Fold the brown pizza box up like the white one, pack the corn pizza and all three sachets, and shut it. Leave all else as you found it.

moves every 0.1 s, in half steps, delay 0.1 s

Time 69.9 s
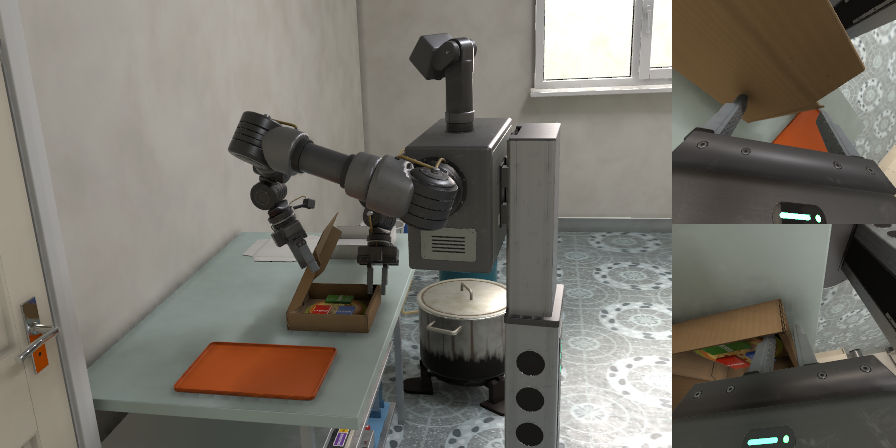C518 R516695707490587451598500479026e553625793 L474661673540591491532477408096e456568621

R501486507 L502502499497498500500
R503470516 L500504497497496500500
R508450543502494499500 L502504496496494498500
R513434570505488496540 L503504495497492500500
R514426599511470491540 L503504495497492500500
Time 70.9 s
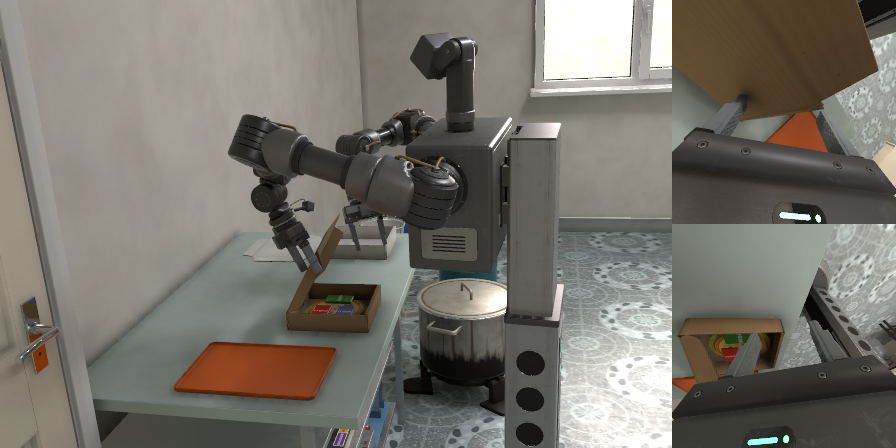C518 R513670739521592466596486524075e550596798 L475662672541590490540472413096e455569620

R376462470521442482500e301376344 L500504494497492500500
R382472440518452484500e329394320 L502504493497494500500
R414484431512470492500e383434350 L503504495497494500500
R450492433506486498500 L505502496497494500500
R485504449 L506504498496494501500
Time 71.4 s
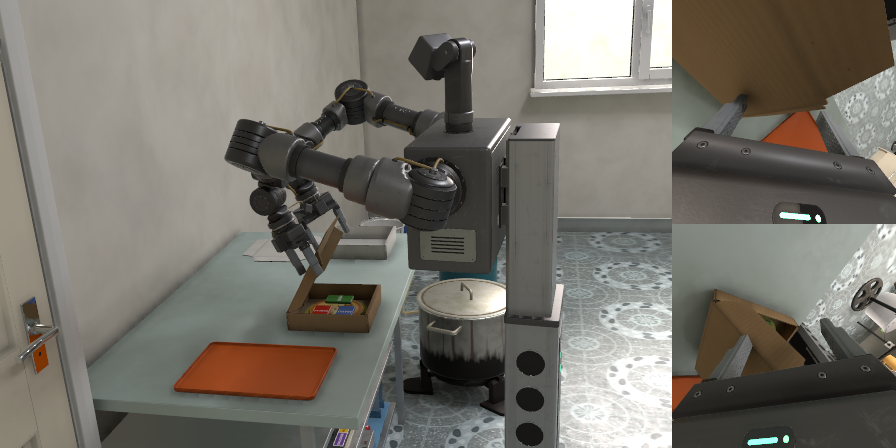C518 R487662729542590491578469555096e509570763 L475663670542590491545471416097e454571619

R502510466502504499500 L506504500494492500500
R506514479507520496500 L504508502489480499500
R503516485516536494500e491512492 L501512504482464500500
R500516487520546496500e496502495 L504514507480454504500
R504514489520550499500e502506506 L508514509481450509500
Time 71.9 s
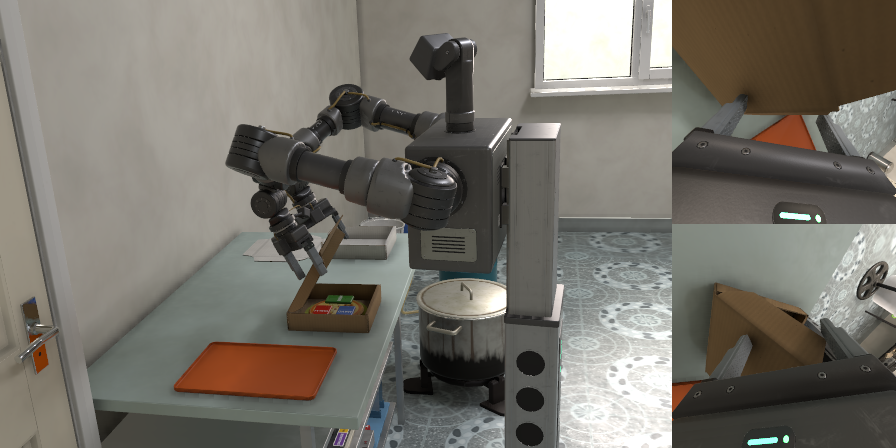C518 R487665721543590491584464540096e504572757 L476665671544589490560463429097e453574619

R505516490518548500500 L509514511484454509500
R503514492516542500500 L505512509487458506500
R502514493511534501500 L505512509491466505500
R503514492505524503500 L507512505497476505500
R510518494503514513500 L511516501502486514500
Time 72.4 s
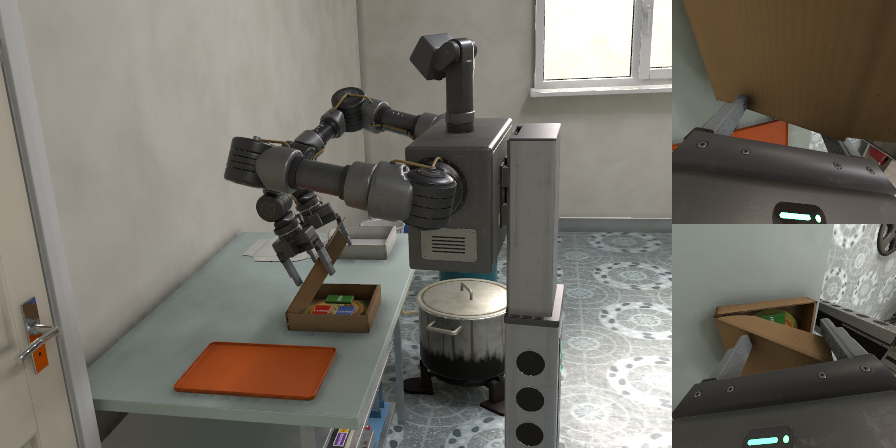C518 R488668719539591488592461503097e505574760 L478668672540591495583461459097e451579618

R517524496506506522500 L517522498504494523500
R523532493508502530500 L523530499506498532500
R526540493509500537500 L526538499509500537500e507498520
R525546492508500543500e522530534 L524544497510500542500
R523550493510500545500e511540522 L524548497510500545500
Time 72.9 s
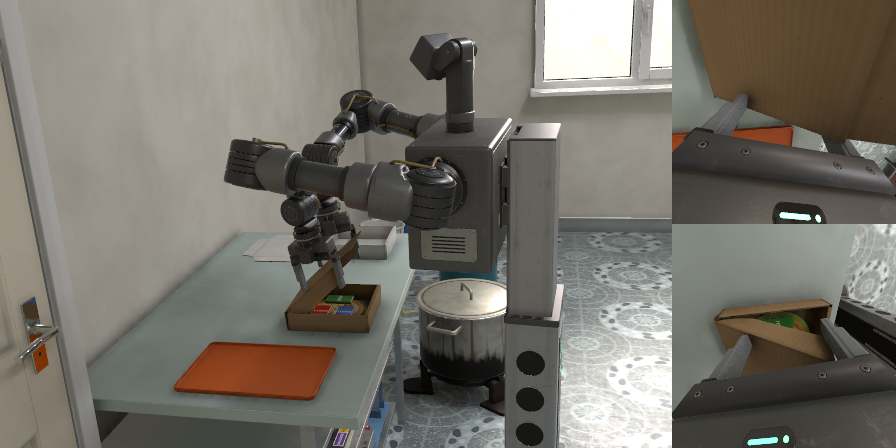C518 R493675718514599492599486498097e512577769 L483675671516599502591486461097e451580617

R519548494510500542500 L520546499508500543500
R512540495507500536500 L513540500509500537500
R504518502506490522500 L503518495504510523500
R502492511505480509504 L492492488501520510500
R510462512499486496500 L468468485498518504500
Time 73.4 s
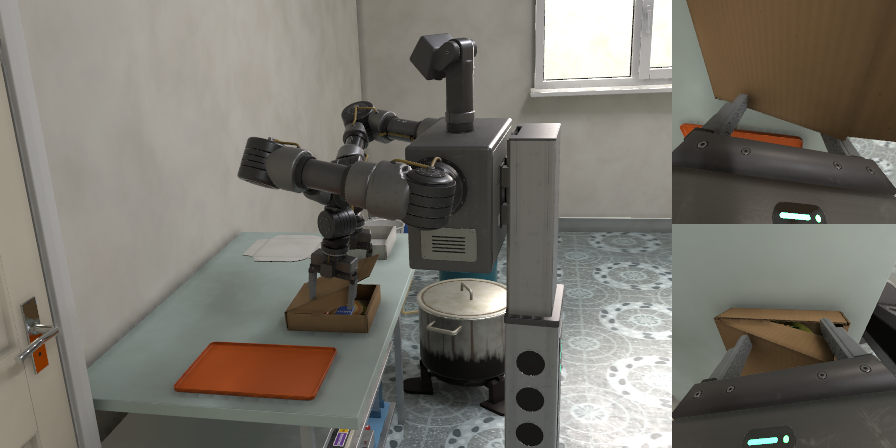C518 R496683718484599498599516502096e513586772 L486683670486599508589516457097e457582631

R528442505493502485500 L444456485498512501500
R555434490487514479500 L422468507500532503500
R575438477488518476500e528446510 L404488536501564504463e477490446
R569456448486520475500e501460489 L398514556501588504500e482510468
R541476416484520472500e467484462 L399528569501600504500e491520487
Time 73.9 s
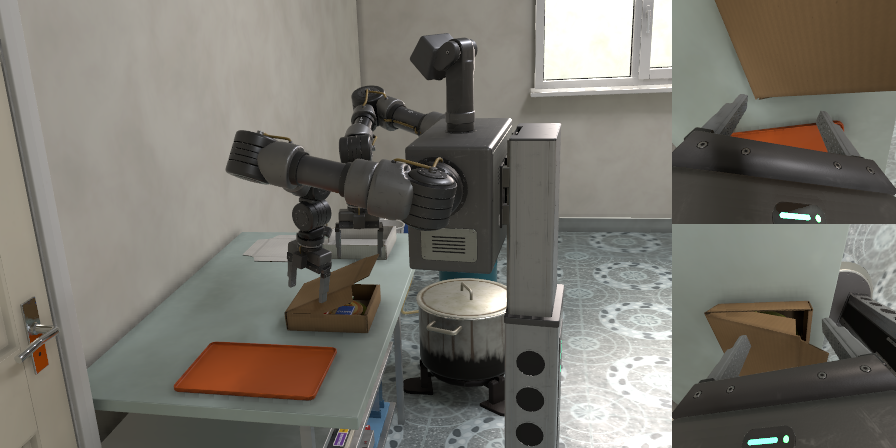C518 R508669716497600491600503496100e520576777 L468677673487598512569518430090e453576619

R510494396484520472500e446508446 L412542582502604506500e499534520
R488504397485518473500e443522443 L429550596504604507500e513538552
R478508413487516479500e452524454 L460554601504594507500
R480506438490512485500 L499556599502574506500
R490504464493508492500 L524552577501544504500
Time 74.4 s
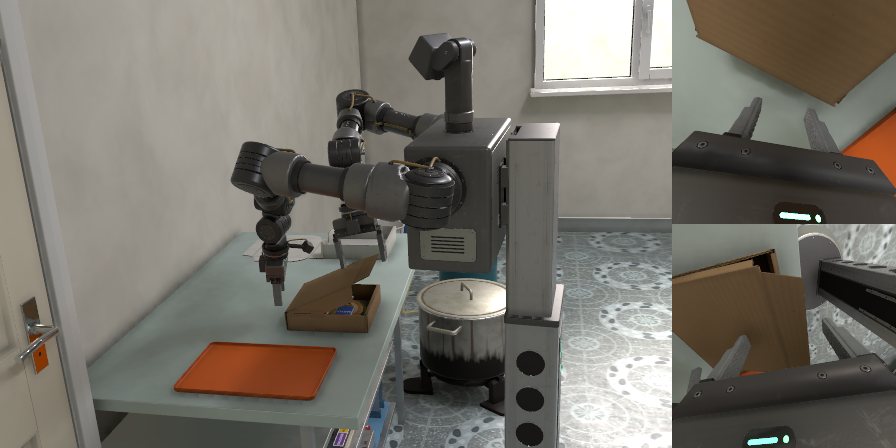C518 R508668693516596478596480481100e509576765 L451688695498598520492520402059e454584626

L529546546501520502500e518550540
R499500496 L521534519e503546513
L511518504e498524501
Le499508498
hold
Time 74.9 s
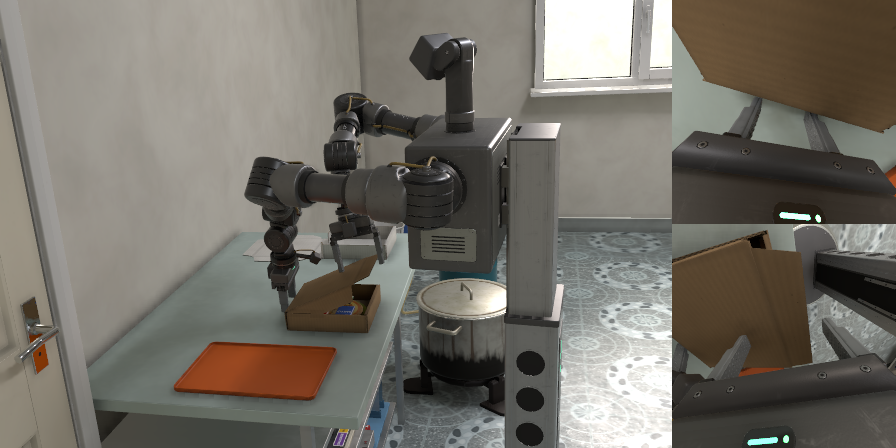C518 R507668690517595475595478479100e507578763 L456697703500598521478521405059e459595636

hold
hold
hold
hold
L502500499
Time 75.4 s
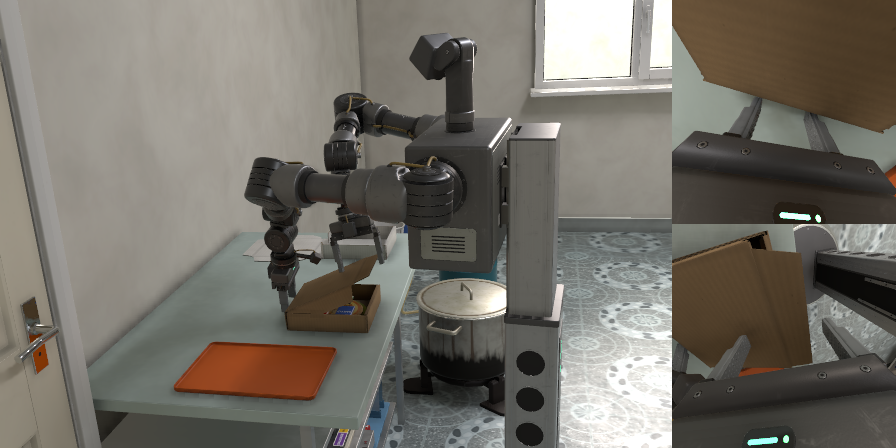C518 R507668690517595475595478479100e507578763 L456697703500598521478521405059e459595636

hold
hold
hold
R489512502500500503500 L509500498
R480520504501498504500 L517500496
R478520506501498504500 L519500494500498500500
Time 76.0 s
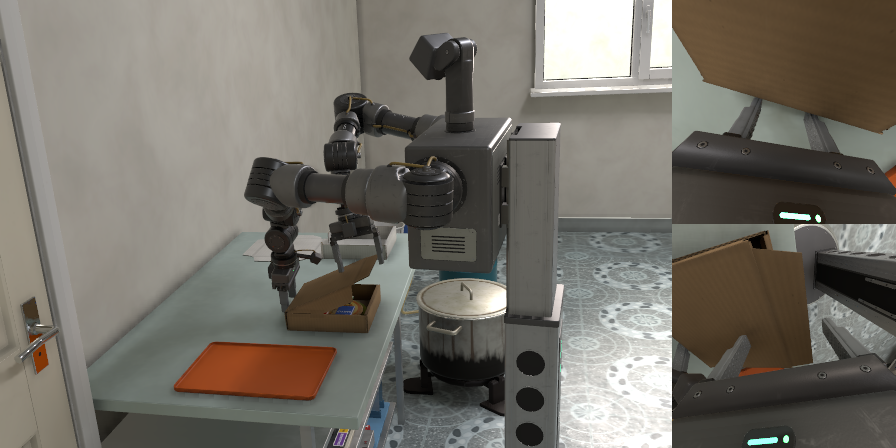C518 R506669690516596475595478479100e506579763 L457697703500598521478521405059e459595635

R481514503501500507500 L513500497
R486512502502502511500 L510500496
R486514502503502519500
R487518503505502524500
R487522503506502529500 L510500499
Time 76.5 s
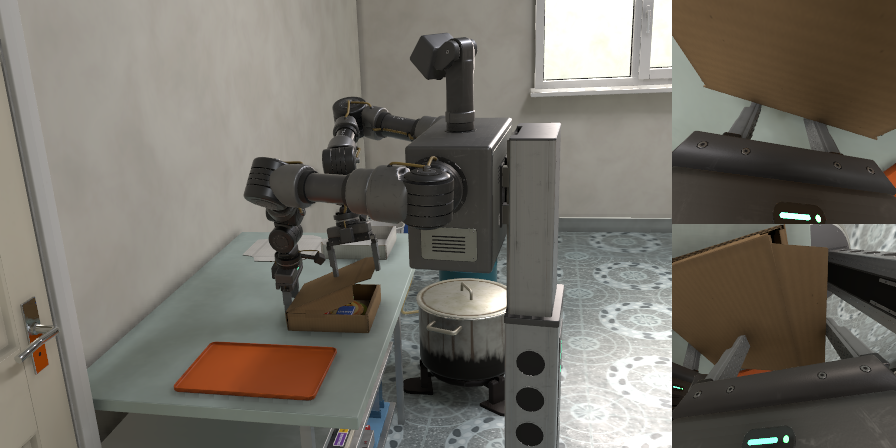C518 R504673691511597476597485480103e506581762 L458697702498598521479521404059e458595635

R484526503506500529500
R481526503506500529500 L508500501
R473530505507500526500 L508500501
R467532508504502520500
R467528508502502509500
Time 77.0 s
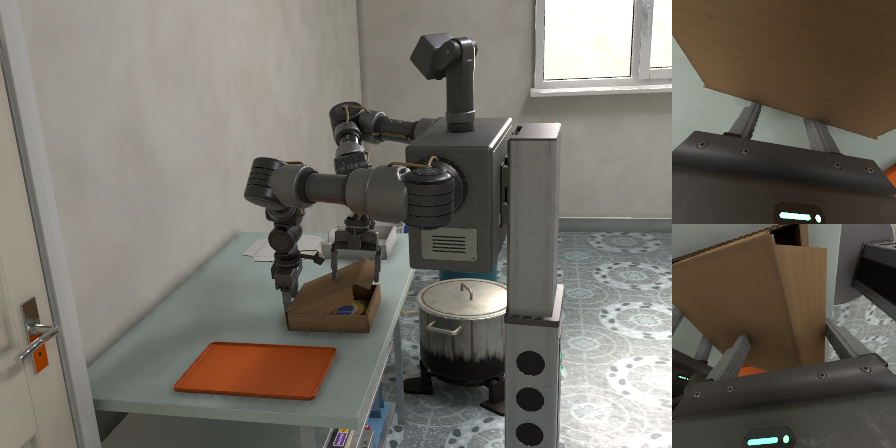C518 R502678691489598481598507480102e503585760 L458697702498598521479520404059e458595635

R474528509500500497500e504518507
R481528509499500490500
R489532509497502487500
R495528507496502490500
R500524506499502496500
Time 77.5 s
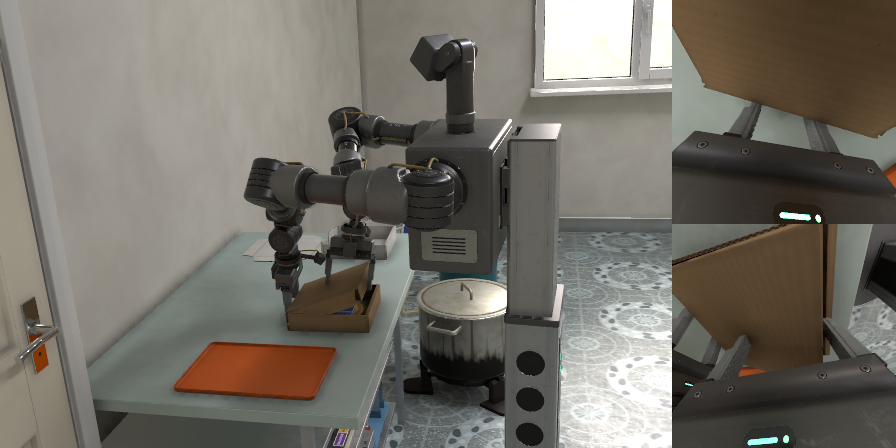C518 R497683693485597482597511480100e503589760 L458697702499598521479521404059e458595635

R503522503501500502500
R506520500501502504509
R509510498499502496500
R512502495496502483500
R512502495495500476500
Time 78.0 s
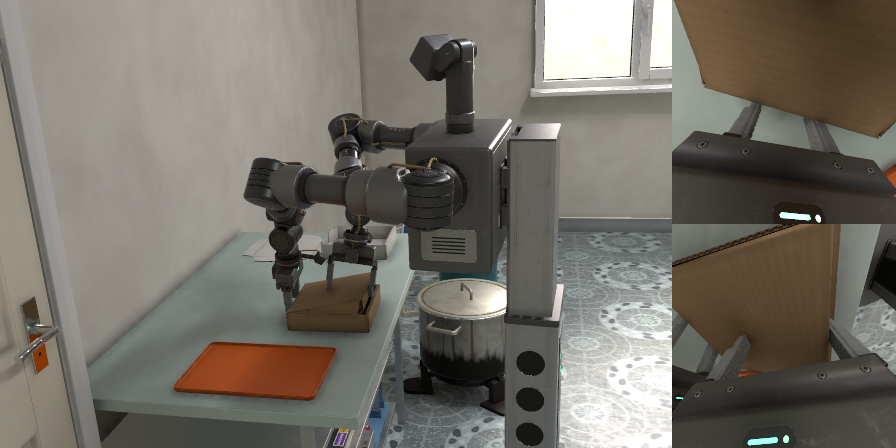C518 R498687693484597482597513480104e503593760 L459697702499598521479521404059e458595635

R507508496495500476500
R506514498496500480500
R506514498496500483500
R503512497497500484500
R503510497497500487500
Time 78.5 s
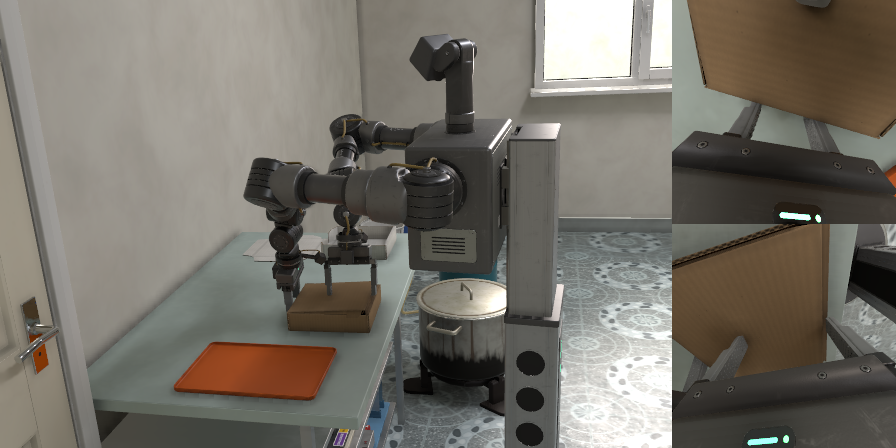C518 R499688692498598479598497479110e504594762 L459697702499598521479521404059e458595635

R503506497498500491500
hold
hold
R504500499 L490490501
R503490500 L479472500
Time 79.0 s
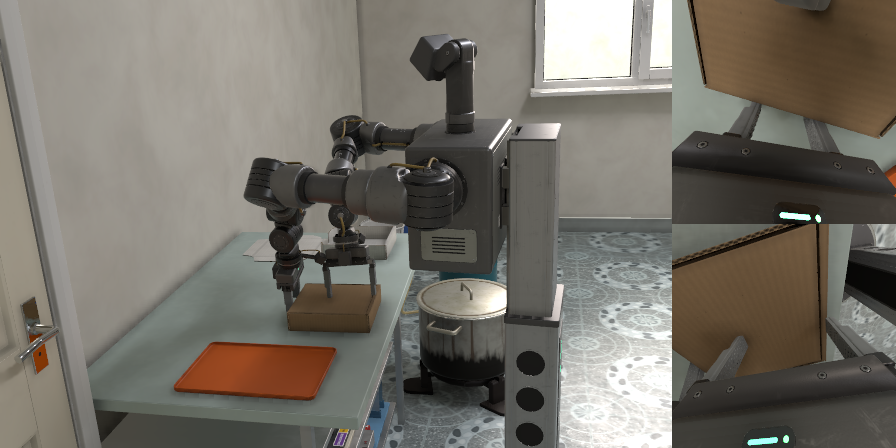C518 R499689692504597478597491479109e504594762 L459697702499598521479521404059e458595635

R505466509 L472444490
R506440519 L476420476e486430465
R511424543 L484408448
R517418565e558426555 L490408421
R519428584e578434572 L495424399
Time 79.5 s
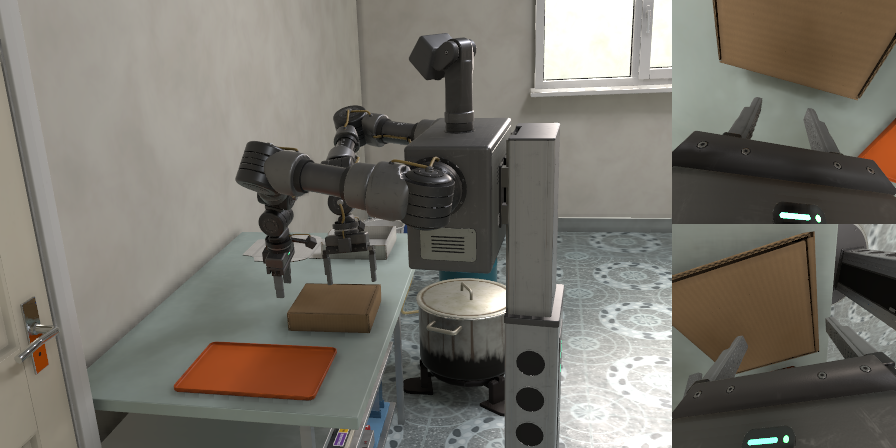C518 R500679697505597478597490480110e508586767 L453682697499598521479521405059e455582628

R519440592 L494436392
R518454591 L492450393
R518464579 L493462406
R514476559 L497476429
R510486542 L498486452
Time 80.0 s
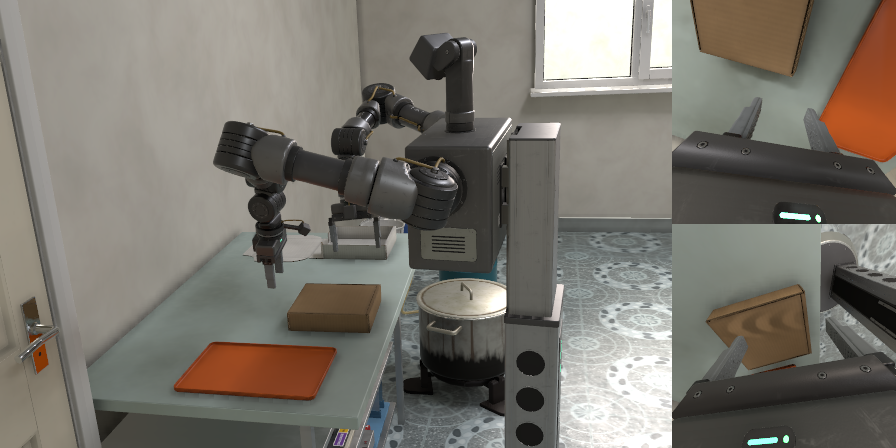C518 R505664718505597477597490480110e529574784 L452666672499598522479521405059e450568602

R503496521 L497494476
R499500508
hold
R500500500
hold
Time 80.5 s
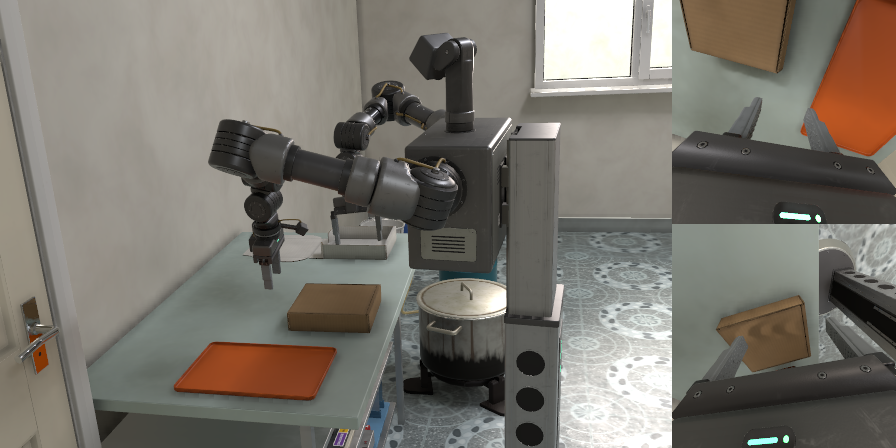C518 R506662724506597477597490480110e535574787 L451664665499598521479521405059e449567596

hold
hold
hold
hold
hold
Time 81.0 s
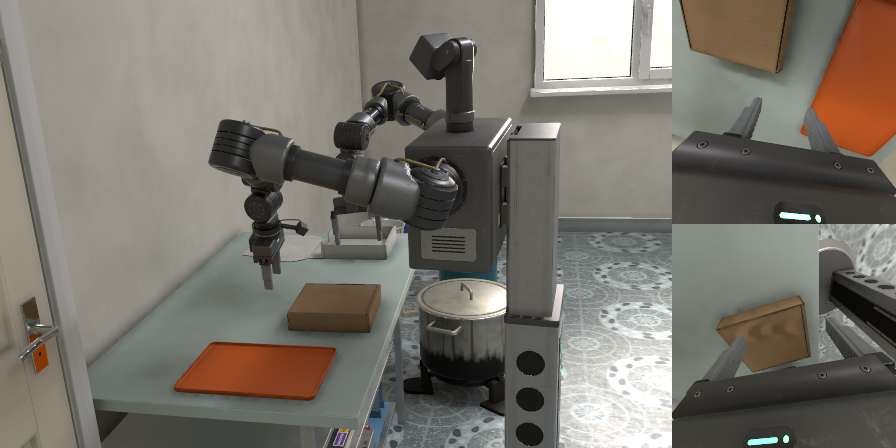C518 R506662724506597477597490480110e535574787 L451664665499598521479521404059e449567596

hold
hold
hold
hold
hold
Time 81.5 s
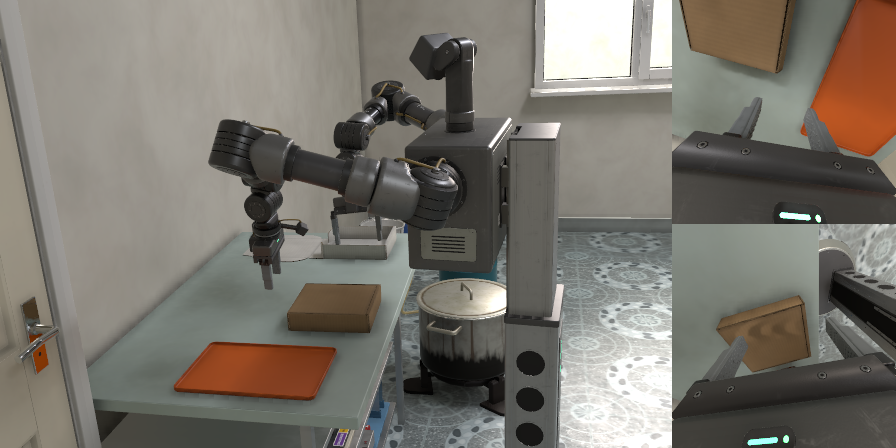C518 R506662724506597477597490480110e535574787 L451664665499598521479521404059e449567596

done
